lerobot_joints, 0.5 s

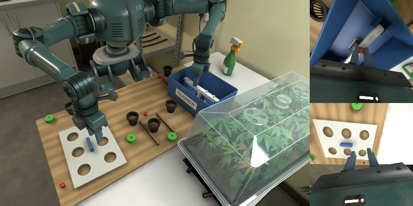R joints 104 44 -109 65 -77 87 -88, 569 -355 163, 0 0 -100, 96 28 0, 34. L joints 103 38 -110 98 -81 78 -92, 475 172 115, 0 0 -100, -52 86 0, 15. Torso joints 297. Base. Camera 1003 -400 681, -61 39 -68, 53 85 1
{"right_j1.pos": 104.3, "right_j2.pos": 44.4, "right_j3.pos": -108.6, "right_j4.pos": 65.1, "right_j5.pos": -77.3, "right_j6.pos": 86.7, "right_j7.pos": -87.8, "right_grip.pos": 31, "left_j1.pos": 103.3, "left_j2.pos": 38.4, "left_j3.pos": -109.6, "left_j4.pos": 98.0, "left_j5.pos": -80.9, "left_j6.pos": 77.9, "left_j7.pos": -92.1, "left_grip.pos": 13, "t1.pos": 297.2, "forward.pos": 0.0, "left.pos": 0.0, "turn_left.pos": 0.0}

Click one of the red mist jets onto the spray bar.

{"right_j1.pos": 104.3, "right_j2.pos": 44.4, "right_j3.pos": -108.6, "right_j4.pos": 65.1, "right_j5.pos": -77.3, "right_j6.pos": 86.7, "right_j7.pos": -87.8, "right_grip.pos": 31, "left_j1.pos": 103.2, "left_j2.pos": 38.3, "left_j3.pos": -109.5, "left_j4.pos": 97.7, "left_j5.pos": -80.6, "left_j6.pos": 78.1, "left_j7.pos": -92.4, "left_grip.pos": 27, "t1.pos": 297.1, "forward.pos": 0.0, "left.pos": -0.1, "turn_left.pos": 0.0}
